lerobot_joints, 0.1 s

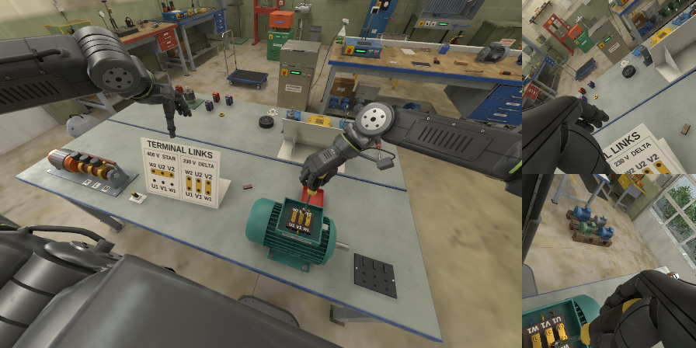R joints 98 31 -101 96 128 -65 -68, 448 -23 416, 4 -2 -100, -54 84 -4, 22, tips 12 21 104, 17 53 105, 3 59 105, -11 50 101, -23 53 91. L joints 8 109 4 125 84 -64 53, 444 370 527, 0 0 -100, -98 -21 0, 81, tips 13 10 103, 18 -89 104, 3 -90 105, -11 -90 102, -24 -88 86. Torso joints 936. Base. Camera 127 26 802, 61 21 -77, 33 -94 0
{"right_j1.pos": 98.3, "right_j2.pos": 30.8, "right_j3.pos": -100.8, "right_j4.pos": 95.9, "right_j5.pos": 128.0, "right_j6.pos": -65.2, "right_j7.pos": -68.3, "right_grip.pos": 28, "right_thumb_x.pos": 12.5, "right_thumb_y.pos": 21.1, "right_thumb_z.pos": 104.4, "right_index_x.pos": 17.4, "right_index_y.pos": 53.4, "right_index_z.pos": 105.1, "right_middle_x.pos": 2.6, "right_middle_y.pos": 58.9, "right_middle_z.pos": 104.7, "right_ring_x.pos": -10.9, "right_ring_y.pos": 49.8, "right_ring_z.pos": 101.3, "right_little_x.pos": -23.3, "right_little_y.pos": 53.1, "right_little_z.pos": 91.4, "left_j1.pos": 7.8, "left_j2.pos": 109.2, "left_j3.pos": 3.6, "left_j4.pos": 124.6, "left_j5.pos": 83.5, "left_j6.pos": -63.8, "left_j7.pos": 52.8, "left_grip.pos": 100, "left_thumb_x.pos": 12.6, "left_thumb_y.pos": 10.4, "left_thumb_z.pos": 103.3, "left_index_x.pos": 17.7, "left_index_y.pos": -89.0, "left_index_z.pos": 104.3, "left_middle_x.pos": 3.4, "left_middle_y.pos": -89.5, "left_middle_z.pos": 105.2, "left_ring_x.pos": -10.5, "left_ring_y.pos": -90.1, "left_ring_z.pos": 102.1, "left_little_x.pos": -23.7, "left_little_y.pos": -87.9, "left_little_z.pos": 85.7, "t1.pos": 936.0, "forward.pos": 0.0, "left.pos": 0.0, "turn_left.pos": 0.0}

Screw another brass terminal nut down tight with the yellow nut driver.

{"right_j1.pos": 97.6, "right_j2.pos": 29.2, "right_j3.pos": -99.9, "right_j4.pos": 93.2, "right_j5.pos": 129.7, "right_j6.pos": -70.1, "right_j7.pos": -75.5, "right_grip.pos": 9, "right_thumb_x.pos": 14.0, "right_thumb_y.pos": 49.1, "right_thumb_z.pos": 94.4, "right_index_x.pos": 17.1, "right_index_y.pos": 39.0, "right_index_z.pos": 99.7, "right_middle_x.pos": 3.4, "right_middle_y.pos": 48.6, "right_middle_z.pos": 101.3, "right_ring_x.pos": -9.6, "right_ring_y.pos": 47.1, "right_ring_z.pos": 100.6, "right_little_x.pos": -23.3, "right_little_y.pos": 52.5, "right_little_z.pos": 91.4, "left_j1.pos": 8.0, "left_j2.pos": 109.3, "left_j3.pos": 3.6, "left_j4.pos": 124.7, "left_j5.pos": 83.6, "left_j6.pos": -63.9, "left_j7.pos": 52.9, "left_grip.pos": 100, "left_thumb_x.pos": 12.6, "left_thumb_y.pos": 10.4, "left_thumb_z.pos": 103.3, "left_index_x.pos": 17.7, "left_index_y.pos": -89.0, "left_index_z.pos": 104.3, "left_middle_x.pos": 3.4, "left_middle_y.pos": -89.5, "left_middle_z.pos": 105.2, "left_ring_x.pos": -10.6, "left_ring_y.pos": -90.1, "left_ring_z.pos": 102.1, "left_little_x.pos": -23.7, "left_little_y.pos": -87.9, "left_little_z.pos": 85.7, "t1.pos": 935.9, "forward.pos": -0.1, "left.pos": 0.0, "turn_left.pos": 0.0}
